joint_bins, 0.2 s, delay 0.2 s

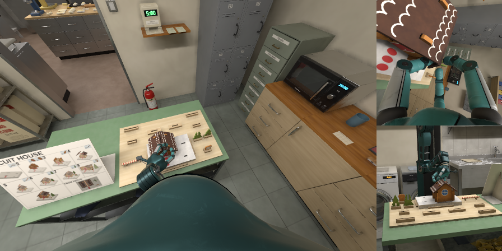R joints -45 -13 137 -17 -93 79, 405 106 155, 85 -32 -41, 16 -59 79, 23, tips 0 -22 152, 16 9 153, -17 10 152. Torso joints 714. Base. Camera 103 -1 780, 59 -1 -81, -2 -100 0

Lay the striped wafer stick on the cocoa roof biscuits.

114 127 134 121 120 137 38 128 128 128 128 128 128 128 128 128 128 128 128 128
